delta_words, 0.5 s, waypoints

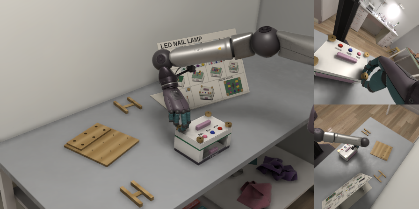R 106 785 1243, 0 100 0, 45 0 -89, 17, tips 15 31 124, 24 63 125, 6 63 125, -10 40 64, -21 39 58. Base. Camera 891, 2 49 87, 100 -3 0

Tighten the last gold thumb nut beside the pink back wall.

R right 5 cw 35 close 15t503522491i498487495m499489495r500500494l501501496 B500500500
